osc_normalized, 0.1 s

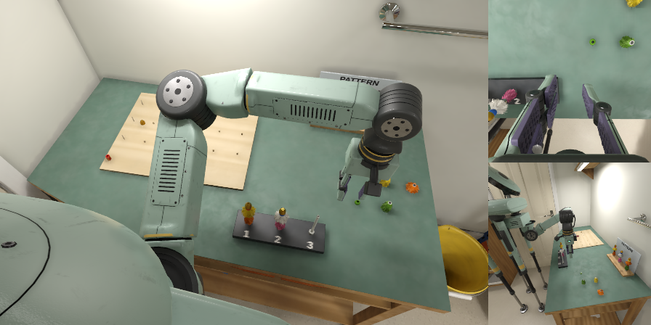R 552 -302 151, -1 1 -100, 1 -100 -1, 35. Base. Camera 178 -151 738, 56 15 -82, 22 -97 -2

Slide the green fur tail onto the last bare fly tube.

[0.052, -0.113, -0.064, 0.000, 0.000, 0.000, 0.42, 0.000, 0.000, 0.000]
